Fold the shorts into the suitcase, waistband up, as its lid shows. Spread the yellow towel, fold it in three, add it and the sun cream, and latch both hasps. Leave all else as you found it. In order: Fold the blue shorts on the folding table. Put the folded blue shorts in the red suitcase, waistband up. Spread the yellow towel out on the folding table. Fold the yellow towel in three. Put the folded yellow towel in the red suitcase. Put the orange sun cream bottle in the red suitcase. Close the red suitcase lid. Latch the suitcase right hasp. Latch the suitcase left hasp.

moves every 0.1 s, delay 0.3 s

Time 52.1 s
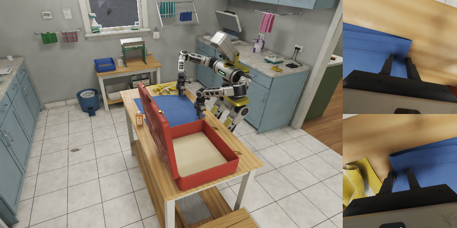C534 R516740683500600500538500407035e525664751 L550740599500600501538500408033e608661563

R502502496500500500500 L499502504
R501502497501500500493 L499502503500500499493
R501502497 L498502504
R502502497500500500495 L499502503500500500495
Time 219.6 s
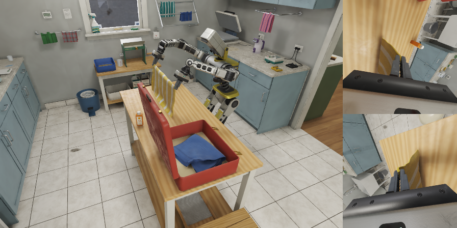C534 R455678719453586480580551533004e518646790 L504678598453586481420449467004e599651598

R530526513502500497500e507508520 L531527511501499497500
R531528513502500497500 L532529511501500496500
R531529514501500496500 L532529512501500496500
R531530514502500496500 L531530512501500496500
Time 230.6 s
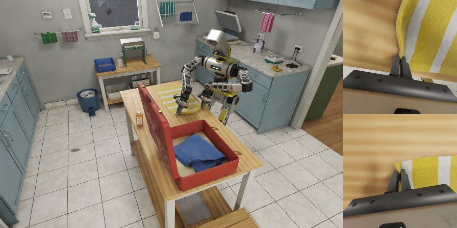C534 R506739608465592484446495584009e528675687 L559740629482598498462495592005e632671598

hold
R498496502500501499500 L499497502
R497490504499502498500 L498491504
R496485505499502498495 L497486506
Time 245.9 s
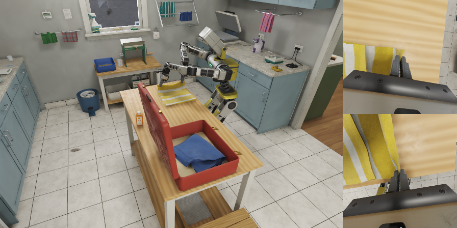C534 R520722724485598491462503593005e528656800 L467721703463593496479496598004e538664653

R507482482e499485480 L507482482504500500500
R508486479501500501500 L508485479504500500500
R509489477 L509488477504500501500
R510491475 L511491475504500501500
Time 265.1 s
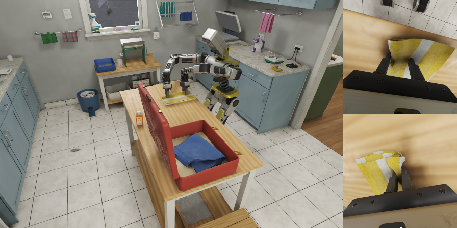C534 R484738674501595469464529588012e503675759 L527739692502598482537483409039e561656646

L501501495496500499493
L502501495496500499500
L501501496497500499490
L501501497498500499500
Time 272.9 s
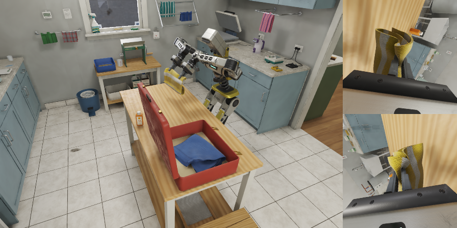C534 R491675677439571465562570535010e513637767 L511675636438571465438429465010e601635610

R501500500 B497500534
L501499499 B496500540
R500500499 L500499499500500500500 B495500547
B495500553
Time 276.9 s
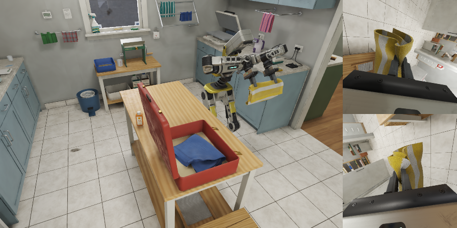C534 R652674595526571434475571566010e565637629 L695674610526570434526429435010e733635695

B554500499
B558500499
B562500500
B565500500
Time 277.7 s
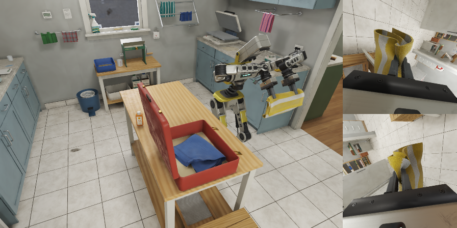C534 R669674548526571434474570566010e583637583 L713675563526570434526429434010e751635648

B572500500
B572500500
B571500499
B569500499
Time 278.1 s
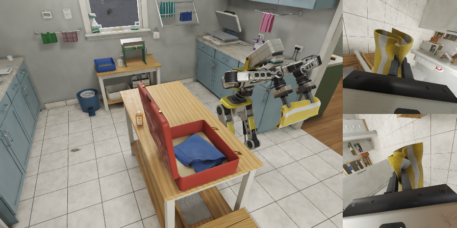C534 R681674519526571434475571566010e595637553 L725675533526570434526429434010e763635619

B567500500
B565500500
B562500500
B558500500
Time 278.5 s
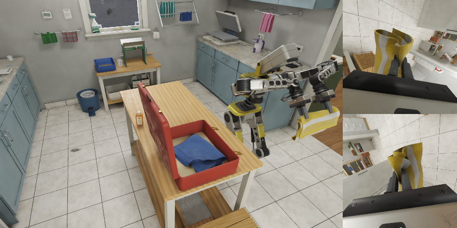C534 R690674493525571434475570566010e603637531 L734675507526570434525429434010e771635596

B554500500
B550500499
B545500499
B540500500
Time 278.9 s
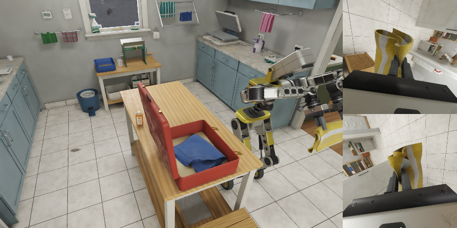C534 R701675465525571434475570566010e615637500 L745675479526570434525429434010e783635565

B535500500
B529500500
B523500500
B517500500
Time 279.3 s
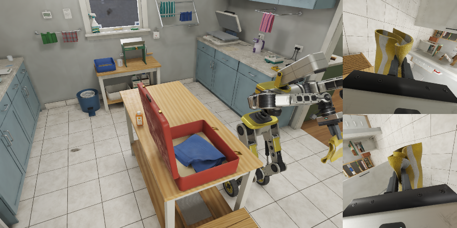C534 R708675448525571434475570566010e621637483 L752675462526570434525429434010e790635548

B511500500
hold
B501500497
R500499501 B500500491
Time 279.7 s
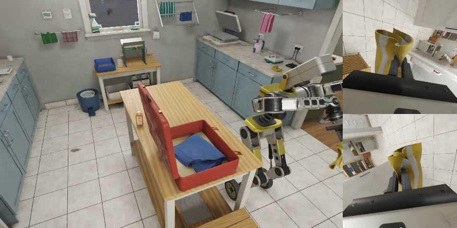C534 R710675441525571434475570566010e624637476 L754675455526570434525429434010e792635541

B501500484
B502500477
R499500500 L499500500 B503500471
B504500465
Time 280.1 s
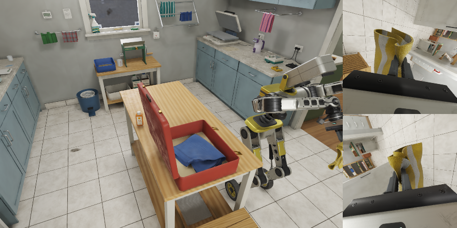C534 R707674440524571434476571567010e622637477 L751675453524570433524429434010e792635537

B504500459
B505500453
R499500500 L499499500500501500500 B505500447
B505499442
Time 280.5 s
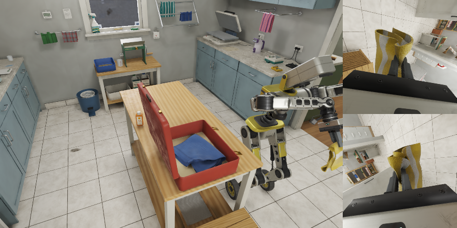C534 R694674437517571431483570569010e613637483 L739675445517570431517429432010e788635525

B505499437
R499500500500501499500 B506500433
B507500430
B507500427
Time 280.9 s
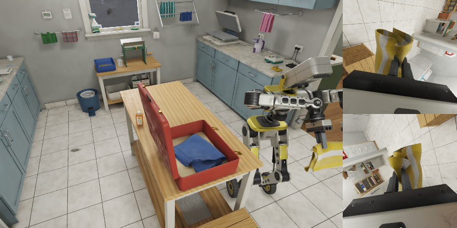C534 R674674435506571430493571571010e603637491 L720674436506571429506429430010e783635510

B507499423
R499499501 L499500500 B507499421
B507499419
B507500418
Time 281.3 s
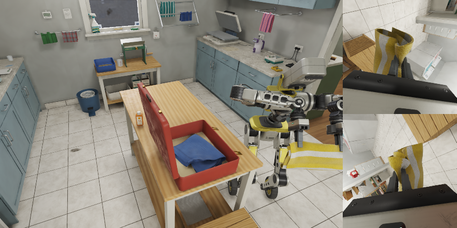C534 R642675439488571430511571570010e585638513 L686674429488571430489429430010e763635483

B507500417
B507499418
B507499418
B507499419
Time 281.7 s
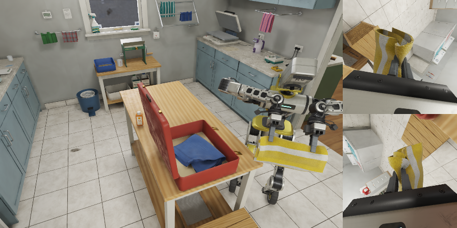C534 R611674452471571436529571565010e575638537 L652675430471571435472429435010e740635463

B507500421
B507500423
B507500425
B507499428
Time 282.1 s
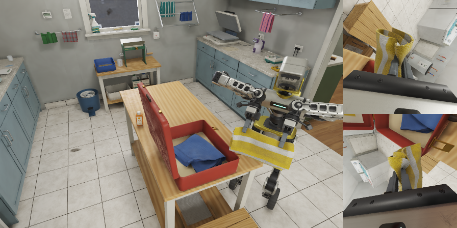C534 R585674471456571445544571556010e571638563 L619675440456571445456429445010e712635450

B506499432
L501500500 B506500437
R501500500 B505500442
B505500446
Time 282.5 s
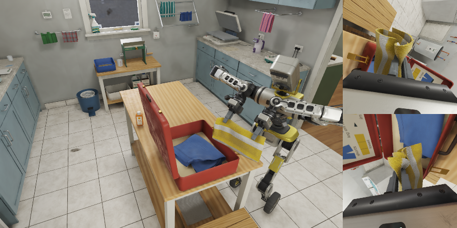C534 R568674490446571454554571546010e573638581 L595675453446571454446429454010e692635445

R500500500 B504500451
B504500457
B503500464
L501500499 B503500470
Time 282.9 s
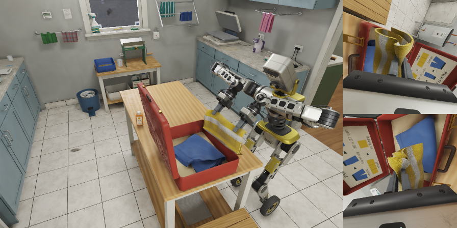C534 R555675512438571466562571534010e579637602 L575675471438570466438429466010e665635444

B502500476
R500500499 B502500482
B501500489
R500500499 L500500499
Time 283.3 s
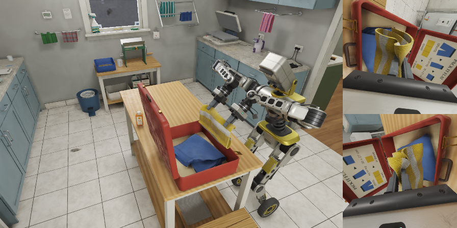C534 R551675524435571472565571528010e583638611 L567675481435570472435429472010e654635445

hold
hold
hold
hold
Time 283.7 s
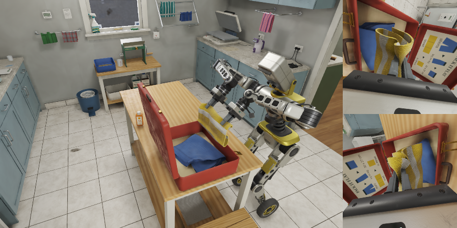C534 R550675526435571473565571527010e584637613 L565675482434570473435429473010e651635445

hold
hold
hold
hold
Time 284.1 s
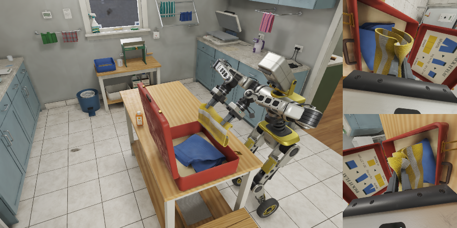C534 R550675526435571473565571527010e584637613 L565675482434570473435429473010e652636445

hold
hold
hold
hold
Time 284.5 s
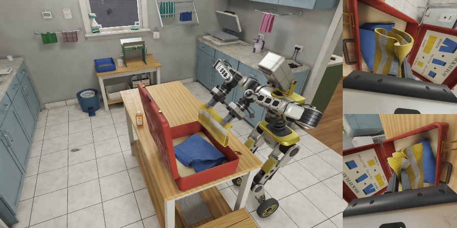C534 R550675526435571473565571527010e583637613 L565675482434570473435429473010e652636445

R495501498499501500500 L494500498
R489501496499501501500 L489501495499501500500
R486502495 L486502494
R485502494499501501500 L485502494499501501500
R484503494 L484503494499500502500
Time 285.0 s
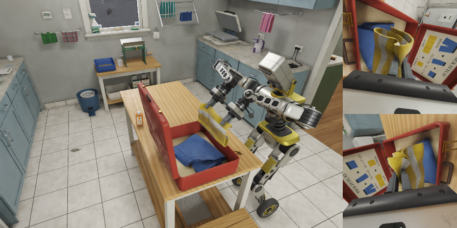C534 R548675525434570473565571526010e583638612 L563675481434570473435429473010e650636445

R483503494499500502500 L483503493
R482503493 L482503493499500501500
R481504493498500502500 L482504493498501502500
R481504492 L481505492
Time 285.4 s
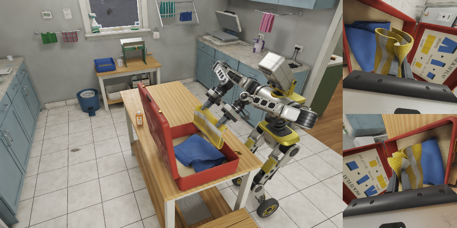C534 R541676522433569473564572526010e581640609 L556676479433569473436428474010e647638446

R480504492499501502500 L480505492499500502500e492504505
R479505492499501502500e498503491 L480505491499500502500e492503505
R479506492499500502500 L479505491499500502500
R478507492498500503500 L478507492498501503500
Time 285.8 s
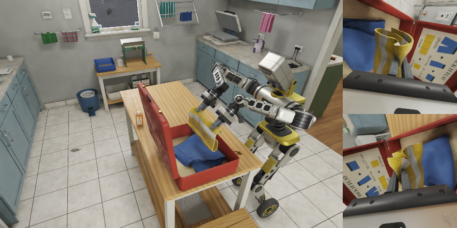C534 R532678519431567472562574525010e580643605 L547678475432567472438426475010e643641448

R476508491 L477508491498501503500
R475508490498501503500 L475508490498500503500
R475509490498500503500 L474509489498500503500
R475511491499500503500 L475510490499500503500
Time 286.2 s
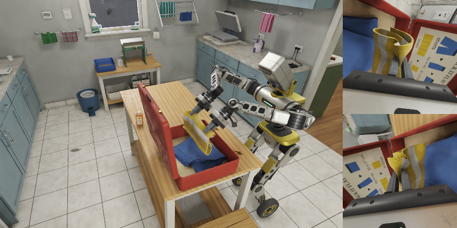C534 R524681515430565471560576524010e578645602 L539681472430565471440424476010e640643450

R476511491499501503500 L477511491499500503500
R480511492499501503500 L480512492
R484512494499500502500e498507491 L484513493498501502500e491508508
R488515496e499507493 L488514495
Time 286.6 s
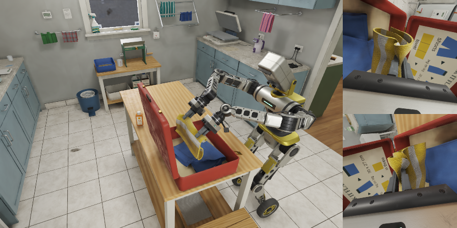C534 R511686510427562471558578523010e576651594 L526686467427562470443422476010e632650454

R491516497 L491516497500500501500
R493518497 L493518497500500500500
R495518498500500500500 L495518497500500499500
R499516499500500499500 L499516499500500499500
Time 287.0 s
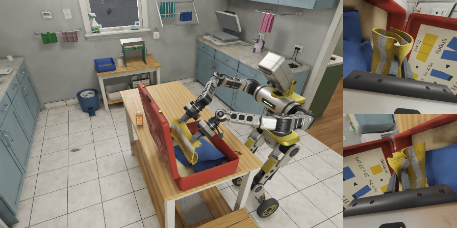C534 R505693508427561470557579523010e575655590 L520693465426561470444421477010e629654457

R502513501500500498500 L502514501500500499500
R507511503501500498500 L507512502500500498500
R511511505501500497500 L511511504501500497500
R513511506501501496500 L514510506502500496500
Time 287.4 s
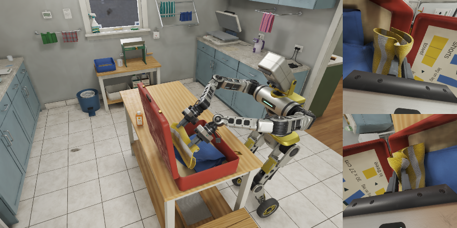C534 R505700508428563470558578523010e574659589 L519700464428562470442422477010e627658457

R515511506501501495500 L516511506502500495500
R518511507502500494500 L518511507502500494500
R520512509503500493500e500495508 L519512508502500493500e505495496
R520512509503500492500 L521512508503500492500
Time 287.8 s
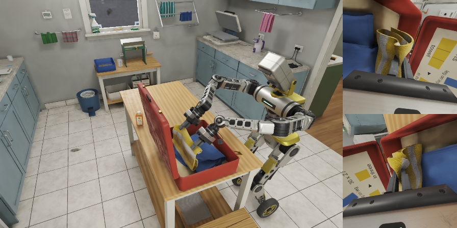C534 R510705510431567472562574525010e574659592 L525705466432567472438426474010e629658454

R520512509504500491500 L521512509504501491500
R519513508504500491500 L519513508504500490500
R518513507504500491500 L517514507503500490500
R516513506504500490500 L515514506503500491500
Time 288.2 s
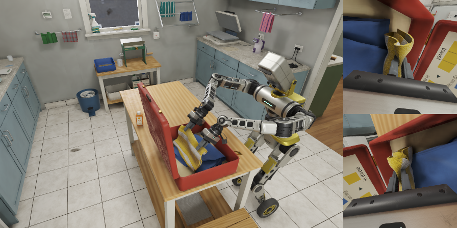C534 R519710514439576475570566528010e574658596 L534710470439575475430434472010e631657452

R514513505503500490500 L514513505504500491500
R512513505503500491500 L513512505504500491500
R511512505504500492500 L511512505503500491500
R509510504503500493500 L509511504503500492500
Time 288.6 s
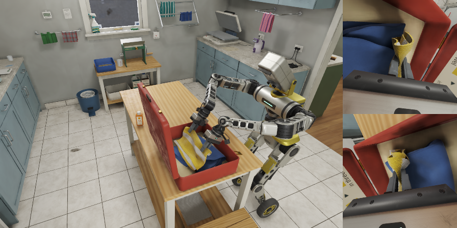C534 R526716516450584479578554531010e574659596 L541716473450584479422446469010e632658451

R508509503503500493500 L508510503503500493500
R507509503503500492500 L507508503503500493500
R506509502503500493500 L506508502503500493500
R505508502503500494500 L505508502503500494500
